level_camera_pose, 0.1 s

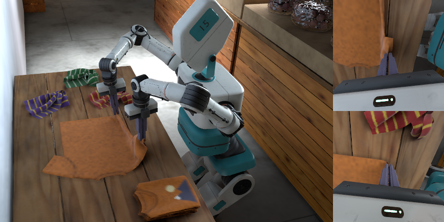R -192 1024 1600, 13 99 4, 94 -14 31, 3. L -52 967 1324, 3 100 2, 86 -4 52, 5. Base. Camera 1864, 3 53 85, 100 -6 0
R452756650513599504594486531003 L487742581503600502586496552005 B500500500

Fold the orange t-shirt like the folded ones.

R451755649515599505594484531005 L483740580503600502589496546006
